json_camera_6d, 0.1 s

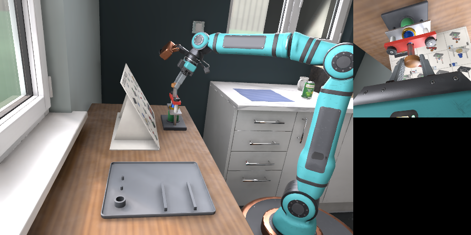R -1 -154 1199, -53 81 23, 14 35 -92, 39. Camera 473, 8 -93 -35
{"arm": {"position": [-0.001, -0.154, 1.199], "rotation": [0.835, 0.460, 0.302, 0.139, 0.354, -0.925], "gripper": 0.039}}

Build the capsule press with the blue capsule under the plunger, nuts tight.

{"arm": {"position": [0.000, -0.148, 1.201], "rotation": [0.835, 0.460, 0.301, 0.139, 0.354, -0.925], "gripper": 0.029}}
